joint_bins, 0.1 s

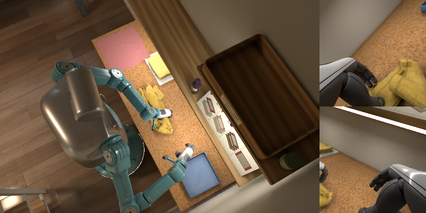R joints -33 44 36 125 74 -57 9, 340 -383 182, 10 42 -90, 100 -5 8, 52, tips 15 13 124, 21 80 126, 4 80 125. L joints 51 -9 -92 74 10 -75 80, 395 -146 38, 0 1 -100, -97 23 0, 33, tips 15 -23 124, 21 -71 125, 4 -71 125. Torso joints 386. Base. Camera 108 -497 1698, 17 25 -95, 81 -59 -1

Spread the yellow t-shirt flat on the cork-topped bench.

128 128 128 128 128 128 128 139 128 128 128 128 128 128 128 128 128 128 128 128 127 128 129 128 80 128 126 128 128 129 128 128 129 128 128 128 128 128
